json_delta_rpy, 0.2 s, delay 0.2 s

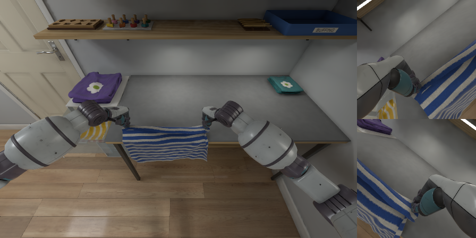R 672 -158 863, 4 2 -100, 98 19 4, 0, tips 24 48 155, 30 59 154, 10 58 154. L 672 298 864, 3 -2 -100, -98 20 -4, 0, tips 17 -51 153, 29 -58 153, 3 -61 155. Base. Head 0 49. Camera 163 0 1492, 66 0 -75, 0 -100 0

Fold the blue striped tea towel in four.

{"right": {"position": {"x": 20.2, "y": 0.2, "z": -0.7}}, "left": {"position": {"x": 19.4, "y": -0.1, "z": -1.0}, "rotation": {"roll": -0.1, "pitch": 0.5, "yaw": 0.4}}}
